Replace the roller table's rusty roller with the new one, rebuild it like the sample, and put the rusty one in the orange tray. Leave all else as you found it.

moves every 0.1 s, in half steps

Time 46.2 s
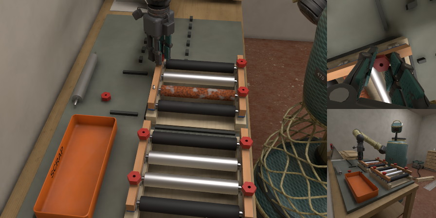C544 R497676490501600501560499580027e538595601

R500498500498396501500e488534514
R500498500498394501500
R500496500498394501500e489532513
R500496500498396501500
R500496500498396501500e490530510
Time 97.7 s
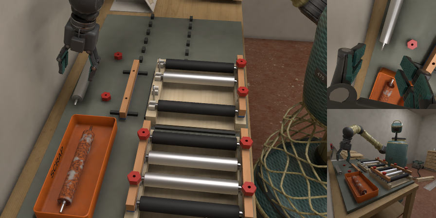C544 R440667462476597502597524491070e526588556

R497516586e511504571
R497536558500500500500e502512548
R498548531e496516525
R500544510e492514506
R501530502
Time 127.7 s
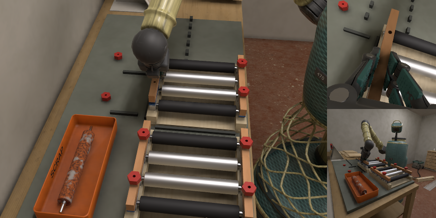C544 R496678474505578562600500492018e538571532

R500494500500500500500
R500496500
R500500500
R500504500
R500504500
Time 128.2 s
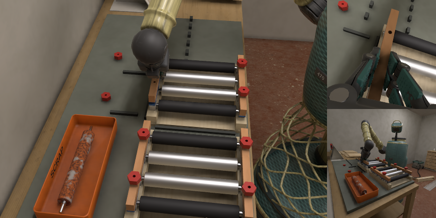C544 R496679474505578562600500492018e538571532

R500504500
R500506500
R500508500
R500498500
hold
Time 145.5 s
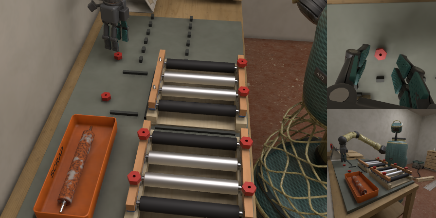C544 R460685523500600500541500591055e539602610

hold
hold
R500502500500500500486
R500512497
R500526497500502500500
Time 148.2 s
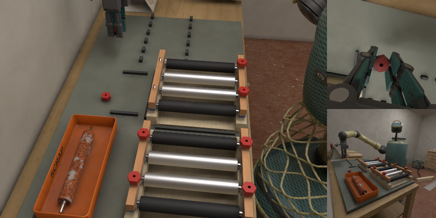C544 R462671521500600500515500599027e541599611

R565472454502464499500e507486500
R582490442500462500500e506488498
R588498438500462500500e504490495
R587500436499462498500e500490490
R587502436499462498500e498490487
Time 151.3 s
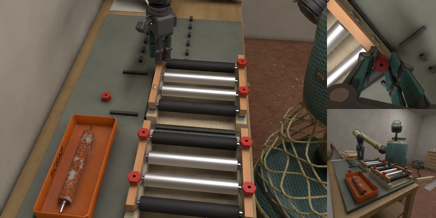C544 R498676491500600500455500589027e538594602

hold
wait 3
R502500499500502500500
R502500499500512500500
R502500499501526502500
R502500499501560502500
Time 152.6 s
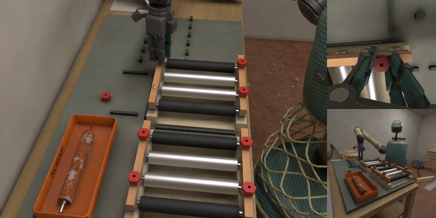C544 R498676491500600500555500584027e544583597

R502500499500608500500
R502500499499606498500
R502500499499606498500e526454467
R502500499499608498500
R502500499499608498500e530450459
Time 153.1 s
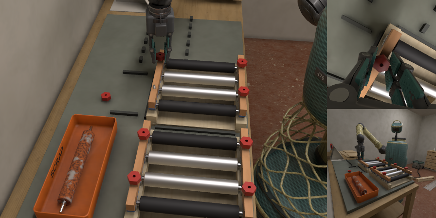C544 R498676491500600500600500498027e551569588

R502500499499608498500
R502500499499608498500e533450450
R502500499499608498500
R502500499499606498500e537452437
R502500499499606498500
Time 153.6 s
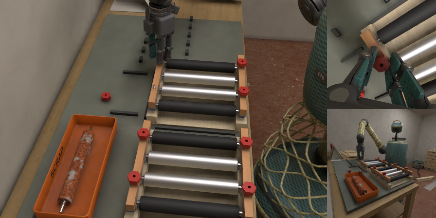C544 R498676491500600500550500413027e561555573

R502500499499608498500e540456428
R502500499499608498500
R502500499499606498500e540464418
R502500499499606498500
R502502499499608498500e539472413
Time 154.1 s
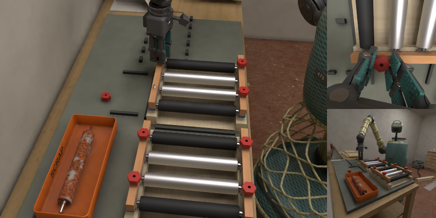C544 R498676491500600500452500412027e573544550

R502502499499608498500
R500502500500606500500e539484406
R500502500502606499500
R500502500502606499500
R500502500502600499500e533498408
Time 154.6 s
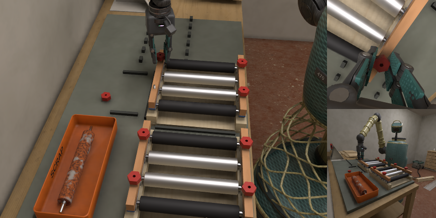C544 R498676491499600499400499495027e584539525

R500502500502562499500
R501502502500522500500
hold
hold
R500500500500500500500
hold
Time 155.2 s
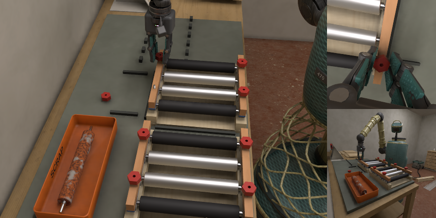C544 R498676491499600500403499524027e586539518

hold
hold
R500500500500490500511
R500502500502478499500
R501502502502464499500
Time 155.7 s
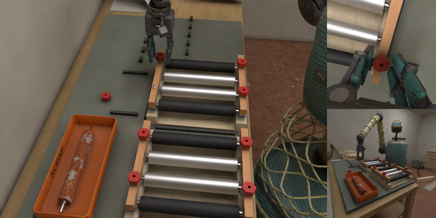C544 R498676491500600500401500513038e586539519

R502500499500448500500
R502498499500424500500e471502577
R500500500500402500500
R498500501500392500500
R500500500500390500500
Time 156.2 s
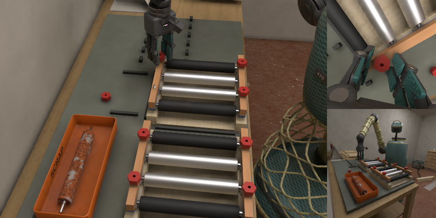C544 R498676491500600500424500435038e578541539

R502500499500390500500e456526600
R502500499500392500500
R500500500500392500500
R500500497500390500500e453544592
R502500499500390500500
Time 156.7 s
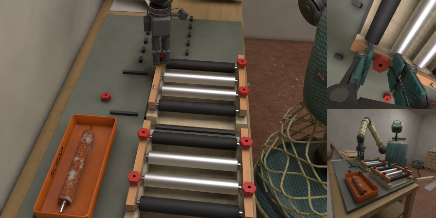C544 R498676491500600500519500402038e565550564

R498502501499392498500
R500500500500392500500e456554573
R502500499500392500500
R500500500500390500500
R500500500500390500500e463558555
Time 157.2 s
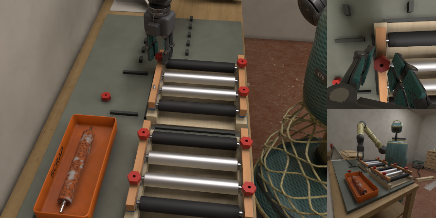C544 R498676491500600500594500467038e554564583

R502500499500392500500
R502500499500392500500
R500500497500390500500e471552538
R500502497500390500500
R498502501500390500500e474550533
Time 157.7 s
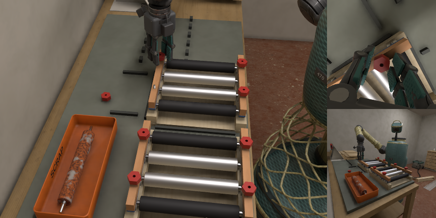C544 R498676491500600500576499564038e545579594

R500500500500390500500
R502500499500394500500e480544524
R502500499500396500500
R500500500498406501500
R502500499498420501500e486530515
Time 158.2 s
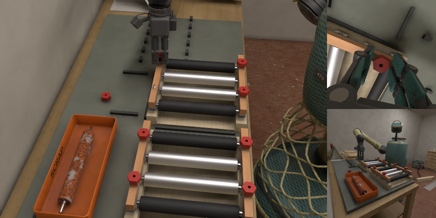C544 R498676491500600500492500600038e540590600

R502500499500444500500
R500500500500470500485
R502500499500492500500
R502500499500508500500
R502500499500526500500
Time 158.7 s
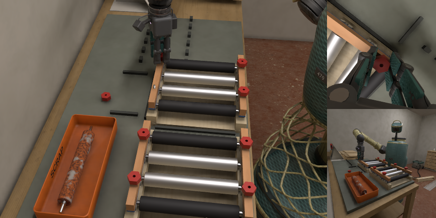C544 R498677491500600500477500597027e539592601

R502500499500544500500
R502500499500570500495e509478489
R502500499500592500500
R502500499500604500500e516464481
R502500499500608500500
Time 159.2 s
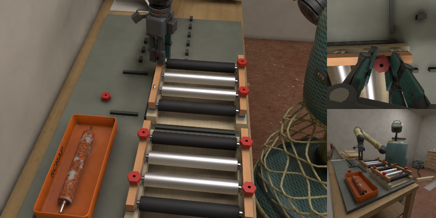C544 R498677491500600500552500585027e542585598

R502500499499610498500
R502500499499610498500e522456472
R502500499499610498500
R502500499499610498500e527452466
R502500499500610500500e528452460
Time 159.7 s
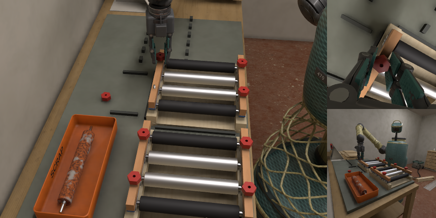C544 R498676491500600500600500498027e549572590

R502500499502610499500
R502500499500610497500
R502500499499610498500e534446444
R502500499500610500500e534450441
R502500499500610497500
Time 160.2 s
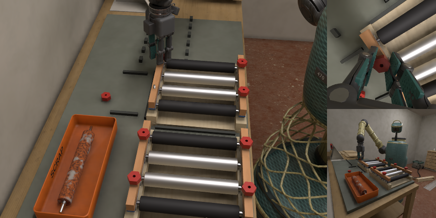C544 R498676491500600500549500413027e559558576

R502500499500610497500
R502500499500610500500e542452421
R502500499500608500500
R502500499502608499500
R502500499502610499500e543466406
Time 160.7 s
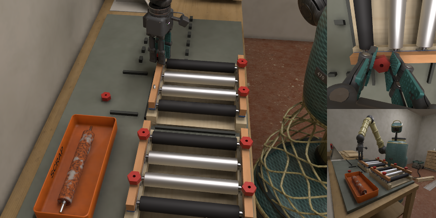C544 R498676491500600499449499414027e570545554

R502500499502610499500
R502502499502608499500
R502502499502608499500e540484401
R502502499502610499500
R500502500502606499500
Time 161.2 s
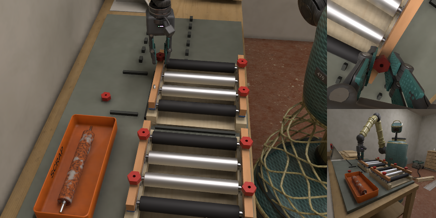C544 R498676491499600499400499500027e582540529

R500502500502572499500e524500429
R502502499502528499500
R500500500502504499500
hold
R502500499502498499511
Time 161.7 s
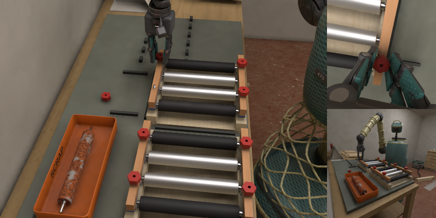C544 R498676491500600499403500523027e585540520

R502500499502492499500
R500500500500484500500
R500500500500470500500
R501500502500452500500
R500500500500428500500e472504568
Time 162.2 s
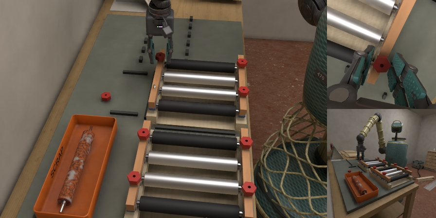C544 R498676491500600500400500493038e583540525

R500500500500404500500
R500500500500394500500e459514598
R502500499500392500500
R502500499500390500500e456526597
R500500500498390501500
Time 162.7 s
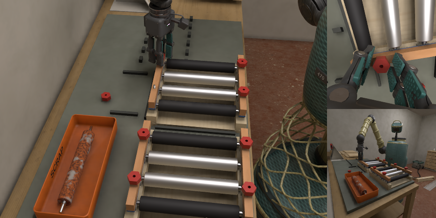C544 R498677491500600500454500411038e572544550

R500500500498392501500e455538593
R500500500500392500500
R499500498500392500500e455548581
R499500498500390500500
R500500500500390500500e458554572
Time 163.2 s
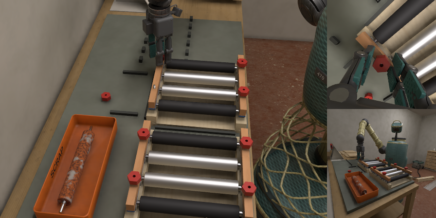C544 R498677491501600500553500415038e560556573

R502498499500390500500
R502500499501392502500e462556561
R502500499501392502500
R500502500500390500500
R500500500500390500500e468556545
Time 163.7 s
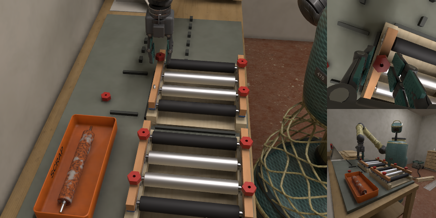C544 R498677491500600500600500504038e550571588

R502500499500392500500
R502500499500392500500
R502500499500390500500e475548530
R500500500500390500500
R500502500500392500500e479544522
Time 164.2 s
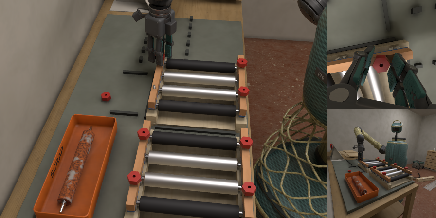C544 R498677491500600500548500588038e543584597

R500500497500396500500
R500498497500404500500e484536516
R500498500500414500500
R500502500500438500500
R500500500500466500485
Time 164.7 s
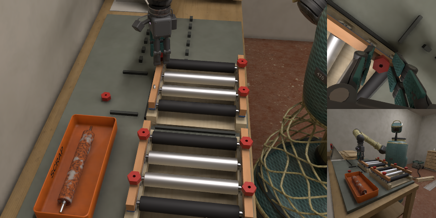C544 R498677491500600500474500597038e539593601

hold
R502500499500506500500
R502500499500524500500e502496499
R502500499500538500500
R502500499500562500495
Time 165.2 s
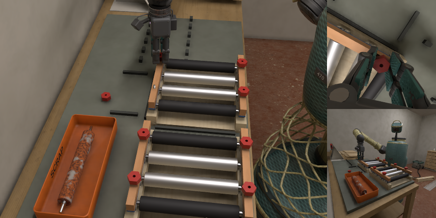C544 R498677491500600500494500600027e539592601

R502500499500588500500e514472488
R502500499500604500500
R502500499500608500500e518460480
R502500499500608500500
R502500499499610498500e522456475
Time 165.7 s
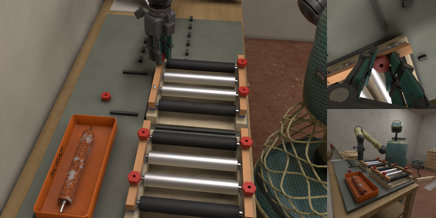C544 R498677491500600500580500560027e544582596

R502500499499610498500
R500500497500610500500e524454468
R500500497500610500500
R500500497499608498500
R500500497500610500500e531446451
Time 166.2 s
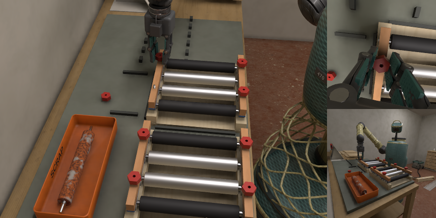C544 R498677491500600500592500462027e551568587

R500500497502610499500
R500502497500610497500
R500502497500610500500e538448436
R500502497500608500500
R500502497500608500500
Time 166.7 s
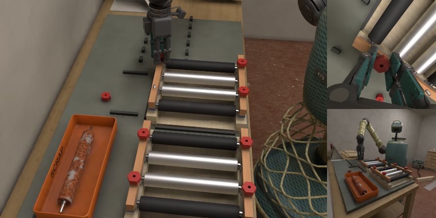C544 R498677491500600499514499401027e562554571

R500502497502610499500e542454417
R500502497502610499500
R500502500502608499500
R500502500502610499500e543468406
R500502500502610499500
